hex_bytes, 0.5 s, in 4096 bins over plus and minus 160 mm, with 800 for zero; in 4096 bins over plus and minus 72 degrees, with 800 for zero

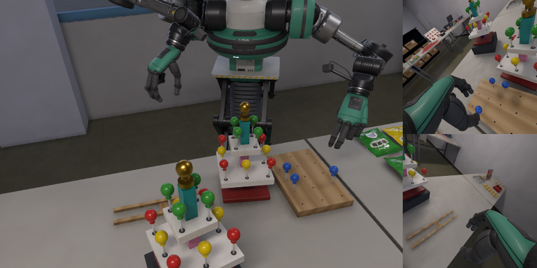R -126 431 860, 5 100 -7, -84 0 -54, 45, tips 15 17 125, 23 77 125, 7 77 125, -10 41 66, -22 39 59. L 366 563 778, -15 99 7, 40 0 92, 46, tips 15 -16 124, 24 -77 125, 7 -77 125, -10 -40 66, -22 -39 60. Base. Camera 754, -3 56 83, 100 6 0

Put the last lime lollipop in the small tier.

80080080080080080087E8008008008008008008008008008008008008008008004D76D79C28488A76E1862800800800800800800800800800800800800800800800800800800
